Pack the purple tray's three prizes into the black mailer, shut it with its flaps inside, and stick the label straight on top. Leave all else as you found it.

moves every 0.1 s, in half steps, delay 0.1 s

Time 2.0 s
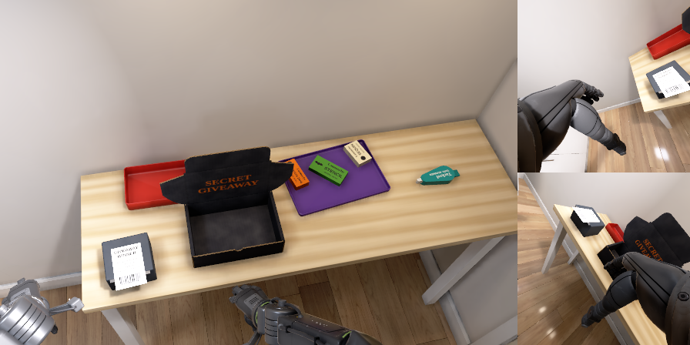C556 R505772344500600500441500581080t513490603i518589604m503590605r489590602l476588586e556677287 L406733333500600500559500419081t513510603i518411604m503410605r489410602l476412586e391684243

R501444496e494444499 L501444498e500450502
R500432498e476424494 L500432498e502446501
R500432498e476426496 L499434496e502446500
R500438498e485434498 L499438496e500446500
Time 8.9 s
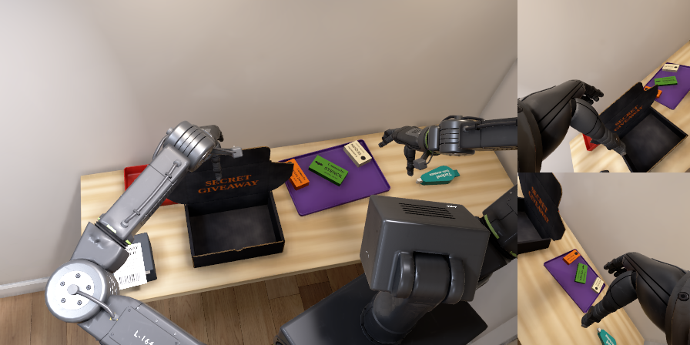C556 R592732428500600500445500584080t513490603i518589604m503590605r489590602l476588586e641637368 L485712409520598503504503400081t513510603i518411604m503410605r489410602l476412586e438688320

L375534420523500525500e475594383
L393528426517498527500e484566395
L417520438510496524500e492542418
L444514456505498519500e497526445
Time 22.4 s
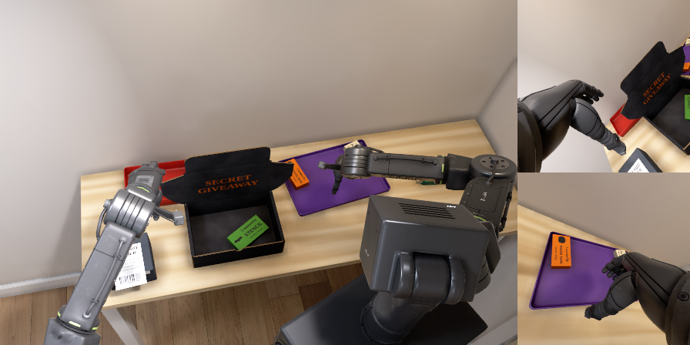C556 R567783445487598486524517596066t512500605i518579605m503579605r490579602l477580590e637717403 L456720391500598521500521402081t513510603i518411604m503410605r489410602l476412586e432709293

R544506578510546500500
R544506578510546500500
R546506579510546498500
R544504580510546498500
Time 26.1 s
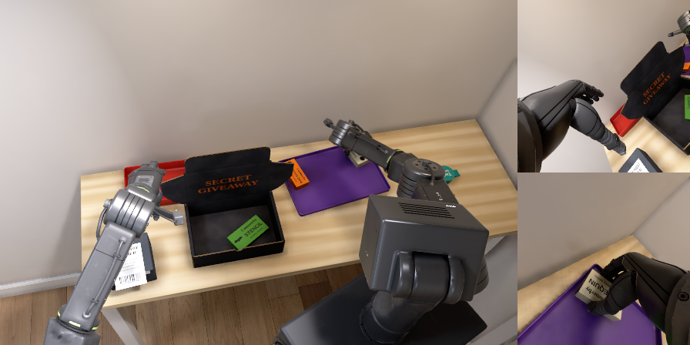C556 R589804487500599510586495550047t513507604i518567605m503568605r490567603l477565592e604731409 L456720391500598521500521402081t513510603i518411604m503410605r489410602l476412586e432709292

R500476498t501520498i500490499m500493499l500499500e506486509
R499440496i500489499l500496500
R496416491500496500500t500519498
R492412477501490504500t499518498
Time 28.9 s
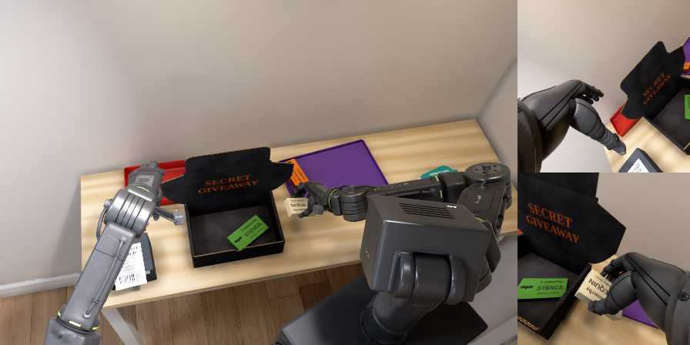C556 R536781421457590492472495596045t512509605i518566606m503566605r489567602l477561592e634723402 L456720391500598521500521402081t513510603i518411604m503410605r489410602l476412586e432709293

R356496470513468478500e353534538
R358496469515468478500
R358498469515466476500
R358496469515466476500
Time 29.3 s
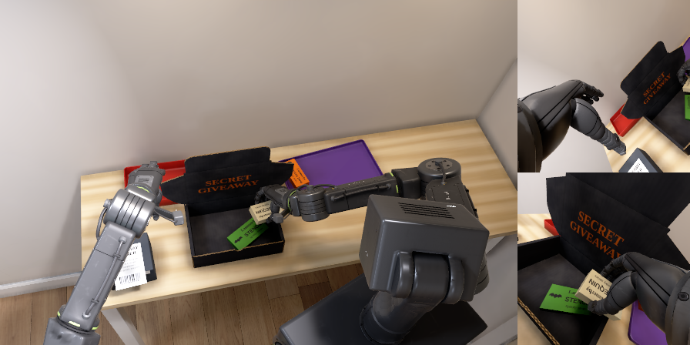C556 R512782416470595492454493588045t512509605i518566606m503566605r489567602l477561592e611729409 L456720391500598521500521402081t513510603i518411604m503410605r489410602l476412586e432709293

R358496467513468476500e340494503
R358496467513468478500e341484492
R384498473512474483500
R428496483508484490500
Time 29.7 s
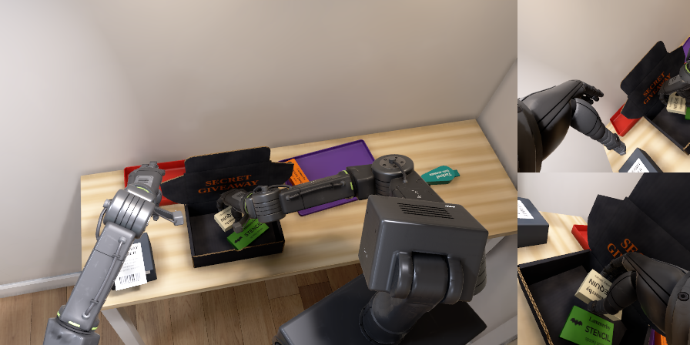C556 R489782411485599495437494577045t512509605i518566606m503566605r489567602l477561592e584729410 L456720391500598521500521402081t513510603i518411604m503410605r489410602l476412586e432709292

hold
hold
hold
hold
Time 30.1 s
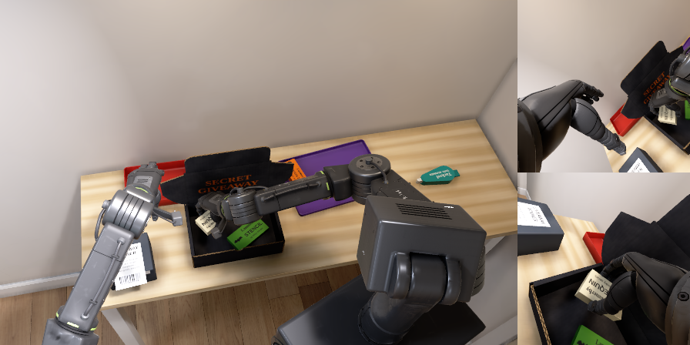C556 R479782409491600498431495572045t512509605i518566606m503566605r489567602l477561592e574728408 L456720390500598521500521402081t513510603i518411604m503410605r489410602l476412586e432709292

hold
hold
R502500501
R504500501
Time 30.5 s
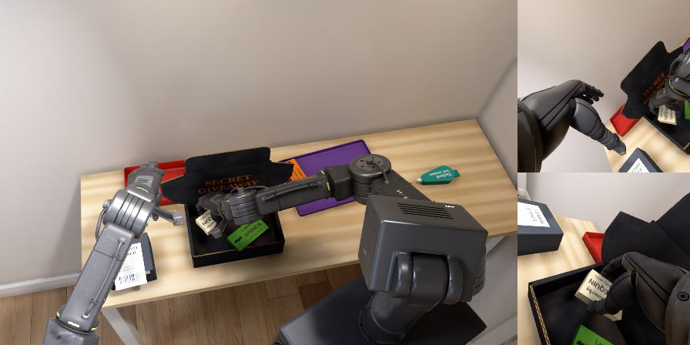C556 R479782409490600498431495572045t512509605i518566606m503566605r489567602l477561592e574728408 L456720390500598521500521402081t513510603i518411604m503410605r489410602l476412586e432709292

hold
hold
hold
R504536499
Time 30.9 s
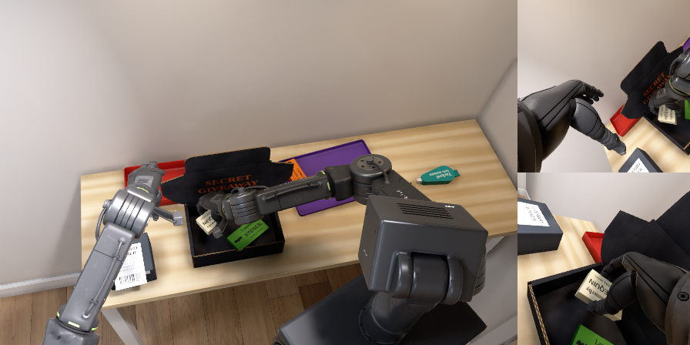C556 R480782410490599498431495572045t512509605i518566606m503566605r489567602l477561592e574728408 L456720390500598521500521402081t513510603i518411604m503410605r489410602l476412586e432709292

R504574501500498500500
R504604501
R504606501e488542468
R503590497e487534472
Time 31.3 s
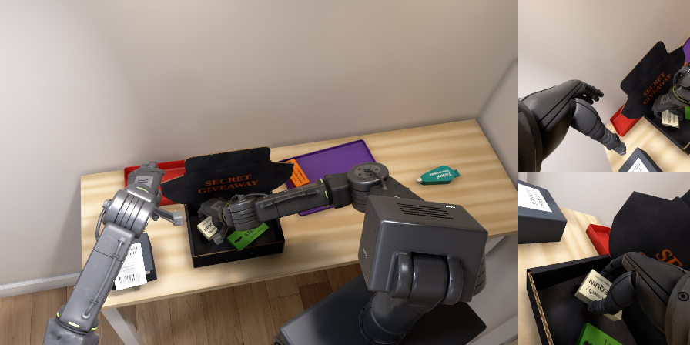C556 R480793410491600497431495572045t512509605i518566606m503566605r489567602l477561592e574732406 L456720390500598521500521402081t513510603i518411604m503410605r489410602l476412586e432709292

R503566497
R501536498
R502516500
hold
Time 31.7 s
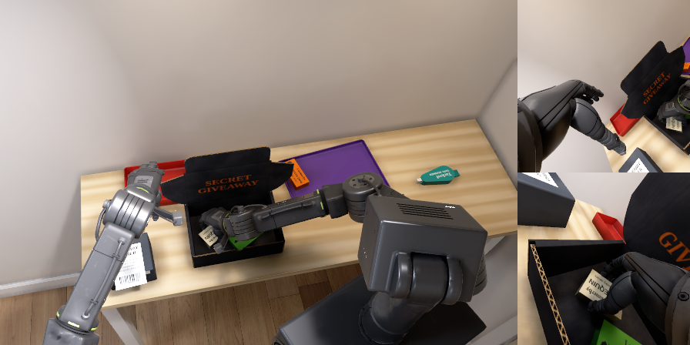C556 R480804410491600498430495572045t512509605i518566606m503566605r489567602l477561592e572737402 L456720390500598521500521402081t513510603i518411604m503410605r489410602l476412586e432709292

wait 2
R504498499t500512499i500494499m501496499
Rt500504500i500498500m500499500r500499500
R506498501t500499500i500501500m500501500r500501500l500501500
R506490501t500499500i500501500r500502500l500502500
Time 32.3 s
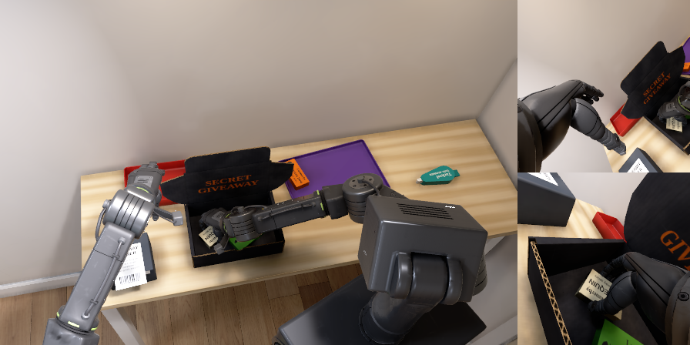C556 R480805410490600498430495572046t512508605i518567606m503567605r489567602l477561592e572738402 L456720390500598521500521402081t513510603i518411604m503410605r489410602l476412586e432709292

R504452499t500499500i500502500m500502500r500503500l500503500
R502410500t500498500i500502500m500503500r500503500l500503500
R508384500t500495500i500507500m500506500r500506500l500507500e516450539
R521382501501498498500t500495500i500508500m500508500r500507500l500514499e523444542
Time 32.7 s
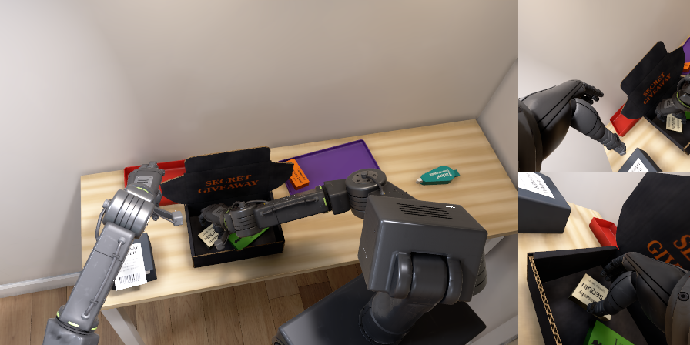C556 R480796410490599498431495572051t512506605i518569606m503570605r489571602l477565592e574735404 L456720390500598521500521402081t513510603i518411604m503410605r489410602l476412586e432709292

R553410505508490490500t500497500m500506500e541446541
R585440512514480480500e559452539
R613470515518474475500e581456536
R630484517520472472500e592458531
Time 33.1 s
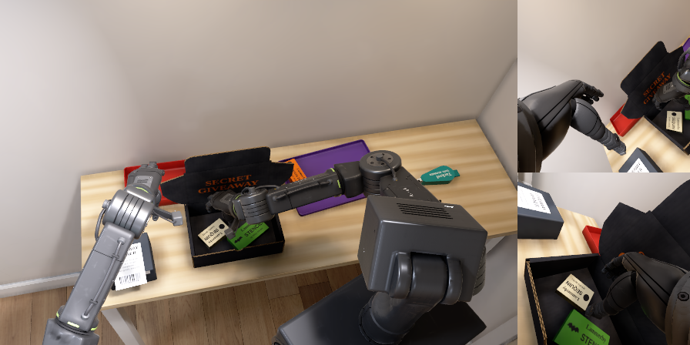C556 R489782411496600503426495567062t512502605i518576606m503577605r489577602l477577591e580727411 L456720390500598521500521402081t513510603i518411604m503410605r489410602l476412586e432709292

R634492518519470470500e597458525
R635494520519470470500e597458519
R627496520514468474500e598456513
R617498523507464480500
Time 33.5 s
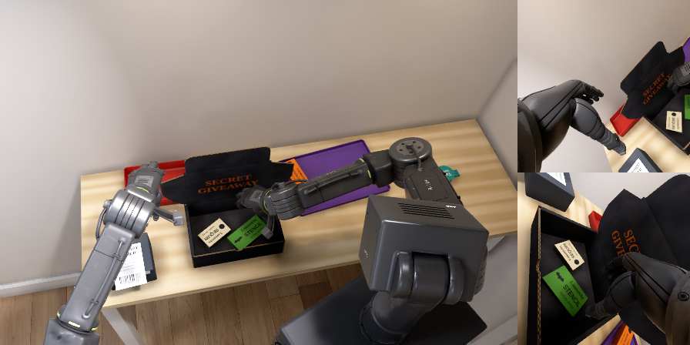C556 R511781415510598515415500553062t512502605i518577606m503577605r489577602l477577591e596720415 L456720390500598521500521402081t513510603i518411604m503410605r489410602l476412586e432709292

R605498525496460484500
R596500530489456488500
R588500532484456492500
R584498533482456494500
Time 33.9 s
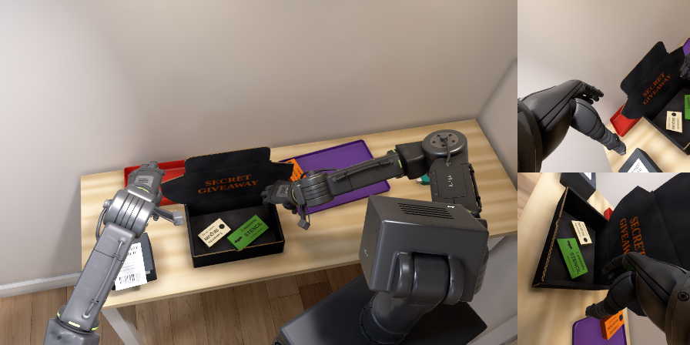C556 R528780420515598517406509533062t512502605i518577606m503577605r489577602l477577591e613713415 L456720391500598521500521402081t513510603i518411604m503410605r489410602l476412586e432709292

R582498531483456496500
R582498531483456496500
R580498532483454496500
R577498537483456496500
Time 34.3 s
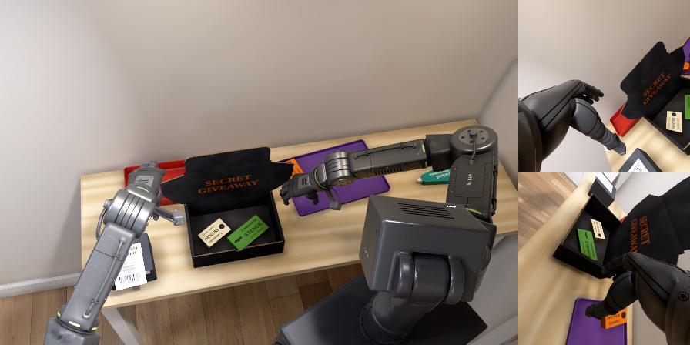C556 R542781425514598511401514507062t512502605i518577606m503577605r489577602l477577591e625705413 L456720391500598521500521402081t513510603i518411604m503410605r489410602l476412586e432709292

R565500546483456496500
R548502554485456498500e495494503
R523506567493460506500
R501510580502464516500
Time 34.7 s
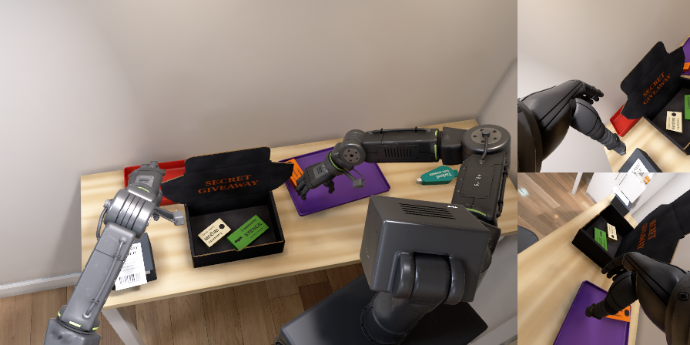C556 R552781432514599505403515480062t512502605i518577606m503577605r489577602l477577591e630702411 L456720391500598521500521402081t513510603i518411604m503410605r489410602l476412586e432709292

R478516596508470525500
R461520609511472526500
R449522618513472528500
R447522612514474525500
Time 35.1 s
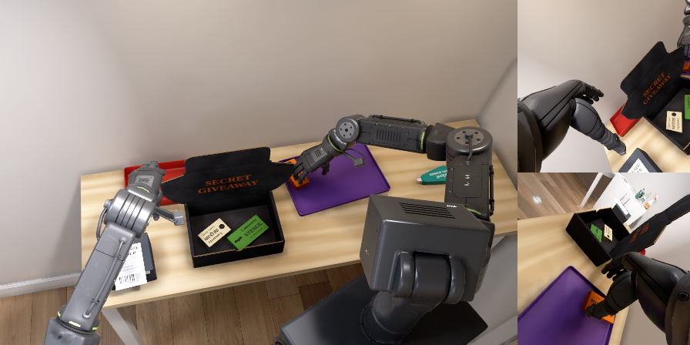C556 R548784449501600509407504463062t512502605i518577606m503577605r489577602l477577591e623707414 L456720391500598521500521402081t513510603i518411604m503410605r489410602l476412586e432709292

R462516579511482520500
R479508540
hold
hold
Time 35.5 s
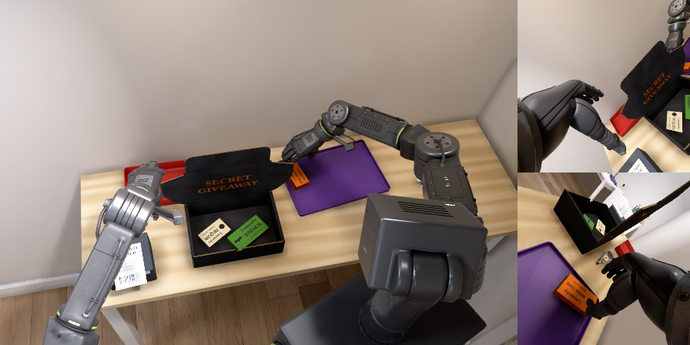C556 R541786462489599513411496454062t512502605i518577606m503577605r489577602l477577591e609715416 L456720391500598521500521402081t513510603i518411604m503410605r489410602l476412586e432709292

hold
hold
hold
hold
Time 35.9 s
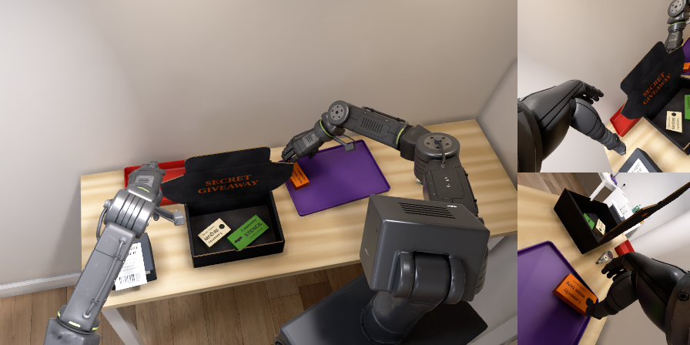C556 R541786462489598514411496454062t512502605i518577606m503577605r489577602l477577591e609716416 L456720391500598521500521402081t513510603i518411604m503410605r489410602l476412586e432709292

R499498496
hold
hold
hold
R501532498t500502500i500498500m500497500r500497500l500499500e479516499
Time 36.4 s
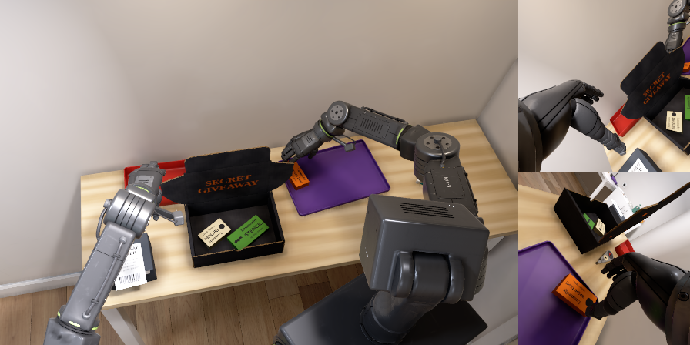C556 R541786462489598514411497454062t512502605i518577606m503577605r489577602l477577591e609716416 L456720391500598521500521402081t513510603i518411604m503410605r489410602l476412586e432709292

R503564497i500499500m500499500e462532497
R503582497t501508500i500496500m500498500
R503576497t501500500i500501500
R501560498t500506500i500497500m500497500
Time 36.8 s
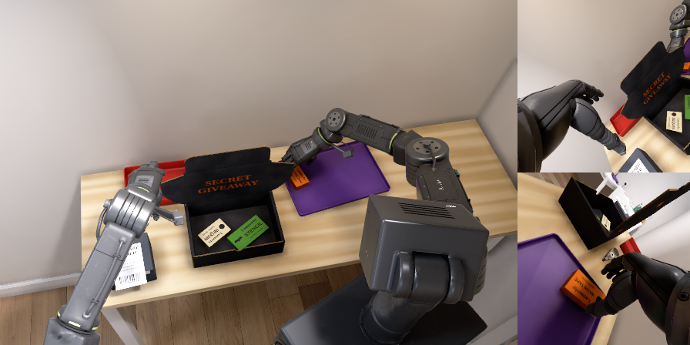C556 R541796462489598513411496454056t513506605i518574606m503575605r489574602l478573592e605719415 L456720391500598521500521402081t513510603i518411604m503410605r489410602l476412586e432709292

R501546498t500499500i500499500m500499500
R501526498i500499500
hold
R501502498
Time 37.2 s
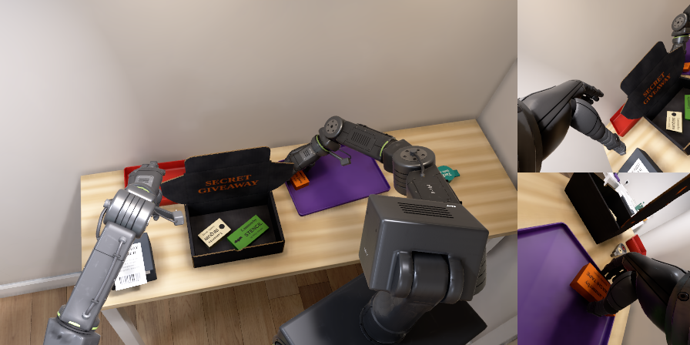C556 R541803462489598514411496454055t513506605i518573606m503573605r489574602l478573592e599725413 L456720391500598521500521402081t513510603i518411604m503410605r489410602l476412586e432709292

hold
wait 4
R501496496
R503496495
hold
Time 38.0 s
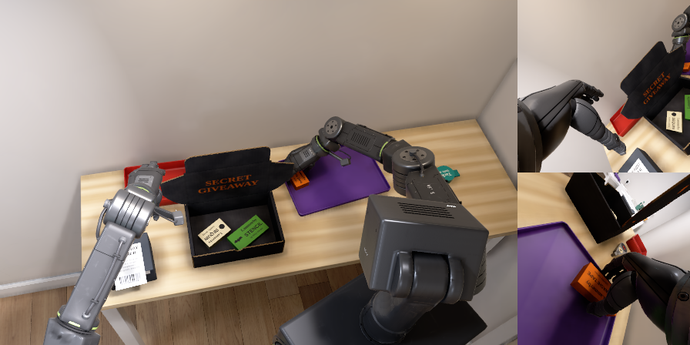C556 R541804462489598514411497454055t513506605i518573606m503574605r489574602l478573592e598725413 L456720391500598521500521402081t513510603i518411604m503410605r489410602l476412586e432709292

R501498498500498500500
hold
hold
hold
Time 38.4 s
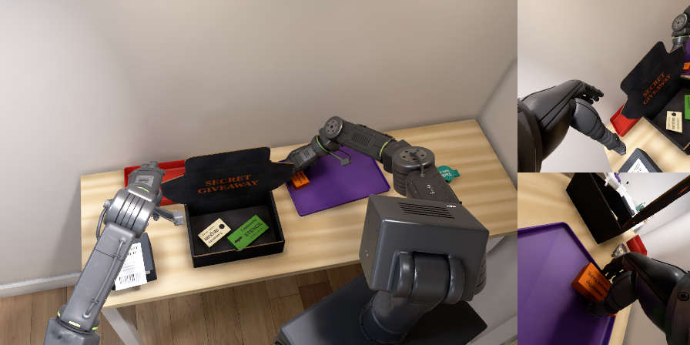C556 R542804462489598514412496453055t513506605i518573606m503574605r489574602l478573592e598725413 L456720391500598521500521402081t513510603i518411604m503410605r489410602l476412586e432709292

Rt500504500i500495500m500494500r500494500l499497500
Rt500510500i500490500m500489500r500489500l499492500
Rt500503500i500499500m500499500r500495500l499497499
Rt500510499i500496499m500498499r500495500l499497498
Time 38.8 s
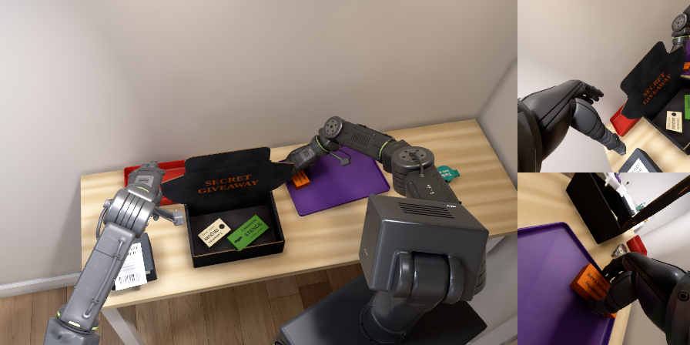C556 R542804462489598514412496453043t513511605i518567606m503567606r489567602l477567593e598725413 L456720391500598521500521402081t513510603i518411604m503410605r489410602l476412586e432709292

Rt501515498i500493499m500497499l500499499
Rt501518497i499490499m500494499r500497500l500498500
R501476496t501517497i499489499m500493499r500498500l500498500
R501440496m500492499r500496500l500497500
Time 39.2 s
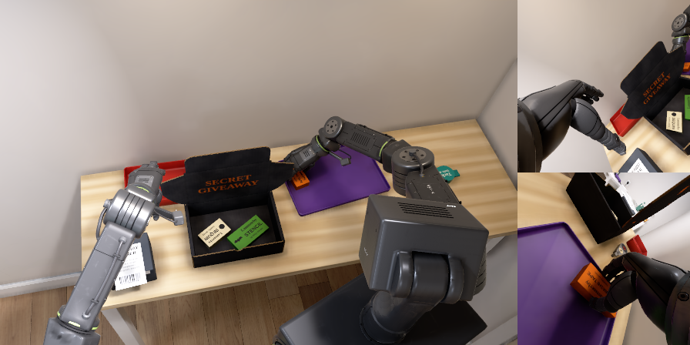C556 R542804462489598514412496453040t513514605i518567605m503567605r489564602l477565592e598725413 L456720391500598521500521402081t513510603i518411604m503410605r489410602l476412586e432709292

R504412493500504498500t501517497
R509406485499508496500t501518496e567436514
R514422472498516492500
R518446456497528486500
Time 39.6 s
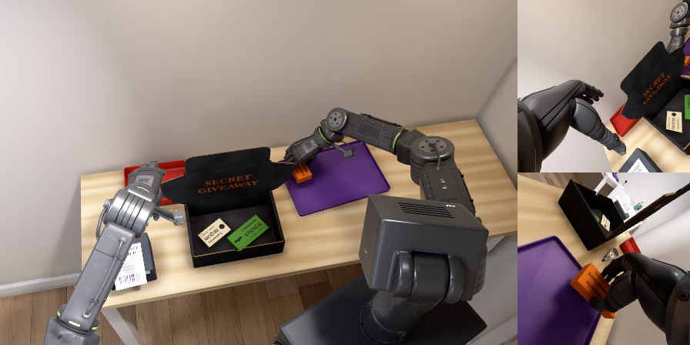C556 R542791461491599514410498456039t514514605i517566605m503566605r489562602l477563592e607718415 L456720391500598521500521402081t513510603i518411604m503410605r489410602l476412586e432709292

R523464445496536483500
R526476438495542481500
R527480436495542481500
R527482436495544479500t499518496i500489498r500497499
